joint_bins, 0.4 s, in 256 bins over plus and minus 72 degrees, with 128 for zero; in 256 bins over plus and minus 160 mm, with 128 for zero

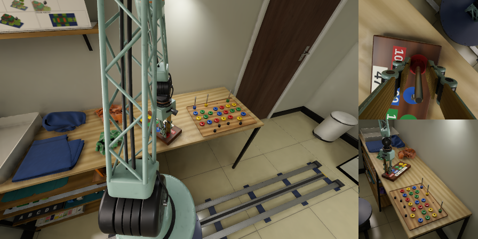R joints 111 30 143 0 8 124, -139 -434 66, 0 0 -100, 82 57 0, 35. Torso joints 54. Base. Head -108 44. Camera -45 132 727, -22 -69 -69, -95 31 0

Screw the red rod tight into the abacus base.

128 128 128 127 128 66 51 128 128 128 128 128 128
